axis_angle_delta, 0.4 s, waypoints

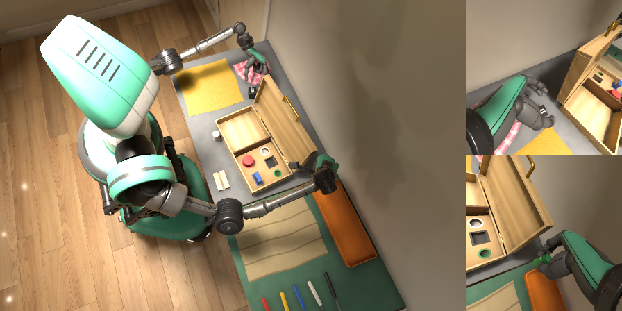R 629 -310 177, 1 0 -100, 72 69 0, 13, tips 15 32 124, 23 57 125, 6 63 125, -10 43 56, -22 41 51. L 583 184 124, -41 -59 -69, -90 40 19, 55, tips 15 -12 124, 24 -82 125, 6 -82 126, -10 -40 66, -21 -39 60. Base. Camera 210 -546 1230, 13 35 -93, 94 -34 0

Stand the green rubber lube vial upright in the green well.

right position: 0.0 0.0 0.1; gripper: 0.0; thumb: 0.1 1.4 -0.4; index: -0.1 -0.6 -0.2; middle: 0.0 -0.7 -0.3; ring: 0.0 -0.1 0.0; little: 0.0 0.0 0.0
left position: -0.2 0.0 -1.5; rotation: 0.83 -0.55 0.09 24.6; gripper: 5.4; thumb: 0.0 0.0 0.0; index: 0.0 0.0 0.0; middle: 0.0 0.0 0.0; ring: 0.0 0.0 0.0; little: 0.0 0.0 0.0
base: 0.0 0.0 0.0
